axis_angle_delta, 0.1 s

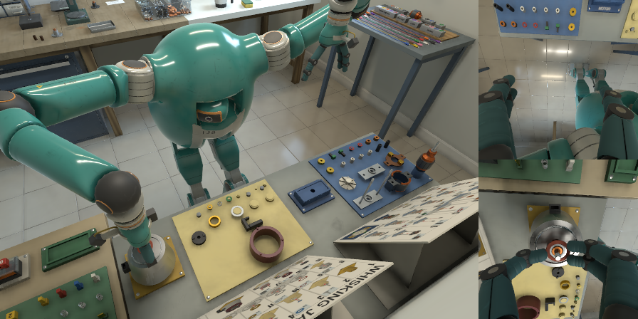R 484 -347 97, -9 -2 -100, -99 -10 9, 26, tips 0 -24 129, 12 20 130, -12 19 131. L 259 314 274, 0 0 -100, 0 -100 0, 126, tips 0 75 145, 12 -74 147, -12 -74 147. Base. Camera 849 -295 709, -61 32 -72, 46 89 1

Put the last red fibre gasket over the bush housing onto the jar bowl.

right position: 0.1 0.0 -0.2; rotation: 0.19 -0.98 0.00 3.9; gripper: 1.2; thumb: 0.0 0.4 -0.2; index: 0.0 -0.2 -0.1; middle: 0.0 -0.2 -0.1
left position: 0.0 0.0 0.0
